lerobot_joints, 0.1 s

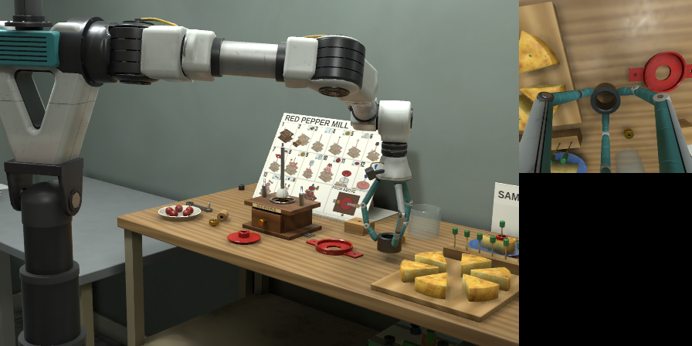R joints 81 89 -103 90 89 -68 -24, 390 -685 54, 0 0 -100, 90 43 0, 52, tips 0 -32 198, 28 16 199, -28 17 199. Torso joints 509. Base. Camera -1251 -803 566, 94 25 -21, 26 -96 1
{"j1.pos": 80.7, "j2.pos": 89.0, "j3.pos": -102.9, "j4.pos": 90.4, "j5.pos": 89.1, "j6.pos": -67.6, "j7.pos": -23.8, "grip.pos": 30, "thumb_x.pos": 0.0, "thumb_y.pos": -32.3, "thumb_z.pos": 198.4, "index_x.pos": 27.8, "index_y.pos": 16.2, "index_z.pos": 198.6, "middle_x.pos": -28.2, "middle_y.pos": 16.7, "middle_z.pos": 198.8, "t1.pos": 509.0, "forward.pos": 0.0, "left.pos": 0.0, "turn_left.pos": 0.0}

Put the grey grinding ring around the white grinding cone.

{"j1.pos": 84.0, "j2.pos": 89.6, "j3.pos": -98.2, "j4.pos": 96.1, "j5.pos": 88.0, "j6.pos": -75.7, "j7.pos": -19.7, "grip.pos": 21, "thumb_x.pos": 0.0, "thumb_y.pos": -18.5, "thumb_z.pos": 195.4, "index_x.pos": 10.7, "index_y.pos": 6.0, "index_z.pos": 194.1, "middle_x.pos": -10.2, "middle_y.pos": 6.0, "middle_z.pos": 194.4, "t1.pos": 509.1, "forward.pos": -0.1, "left.pos": -0.1, "turn_left.pos": 0.0}
